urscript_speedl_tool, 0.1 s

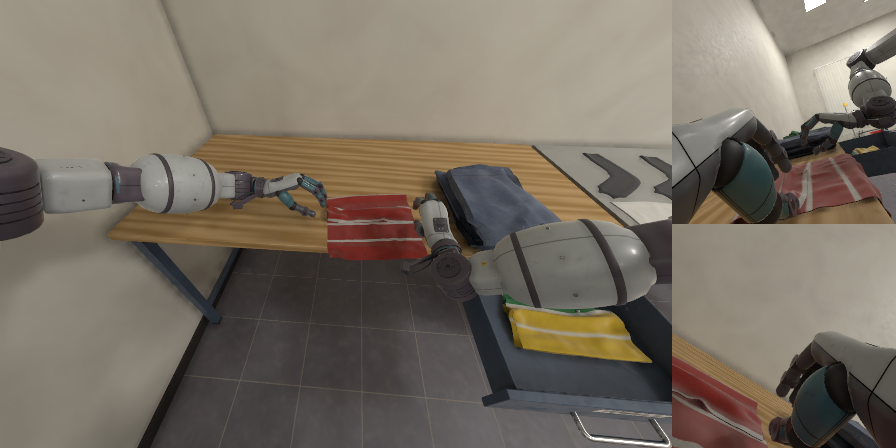R 255 469 509, 6 62 78, 5 -79 62, 28, tips 22 33 153, 30 82 155, 6 82 154. L -64 468 545, 73 65 -18, -68 70 -22, 29, tips 22 -33 153, 30 -83 155, 6 -82 154. Base. Head 5 45. Camera 1329, 0 71 71, 100 0 0

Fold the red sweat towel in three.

speedl(in_tool([-0.002, -0.004, -0.026, 0.00, 0.00, 0.00]), a=5) # right
rq_move(193) # right
set_thumb([0.000, 0.000, 0.000]) # right
set_index([0.000, 0.000, 0.000]) # right
set_middle([0.000, 0.000, 0.000]) # right
speedl(in_tool([0.019, -0.013, -0.018, 0.02, -0.04, -0.06]), a=5) # left
rq_move(195) # left
set_thumb([0.000, 0.000, 0.000]) # left
set_index([0.000, 0.000, 0.000]) # left
set_middle([0.000, 0.000, 0.000]) # left
set_base([0.000, 0.000, 0.00])
set_head([0.00, 0.00])
